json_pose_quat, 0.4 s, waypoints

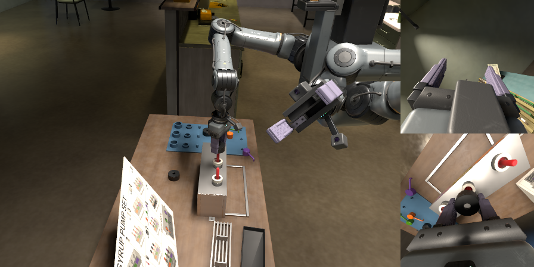R 408 -58 992, 0 0 -100, 67 74 0, 50. L 434 585 1490, 64 74 22, 55 -25 -80, 94. Base. Camera 672 1030 1748, -14 -84 -53, -99 15 3
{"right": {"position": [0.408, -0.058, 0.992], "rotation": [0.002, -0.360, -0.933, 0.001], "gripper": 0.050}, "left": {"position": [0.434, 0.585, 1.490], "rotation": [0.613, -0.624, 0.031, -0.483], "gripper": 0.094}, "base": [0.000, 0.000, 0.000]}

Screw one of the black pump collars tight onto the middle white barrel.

{"right": {"position": [0.408, -0.052, 0.956], "rotation": [0.002, -0.361, -0.933, 0.000], "gripper": 0.045}}
